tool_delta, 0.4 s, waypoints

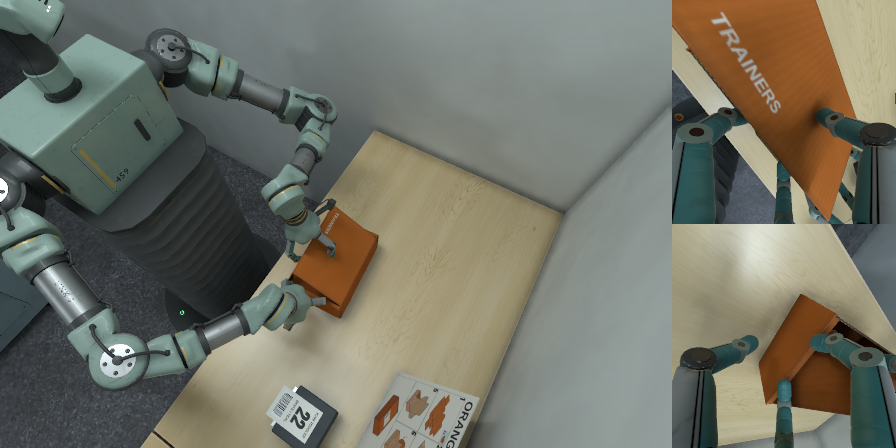R -125 1015 304, 16 94 32, 43 -35 83, 66, tips 0 -41 147, 37 21 146, -35 20 146. L -93 969 439, 22 97 -12, 86 -25 -44, 82, tips 0 49 146, 43 -24 146, -42 -25 146. Base. Camera 1111, -3 88 47, 100 4 0

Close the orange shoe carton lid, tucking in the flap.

R500499504501500500501t500500500i498500501m497501501 L500485512482501500497t500500501i500501500m501503500 B500500500
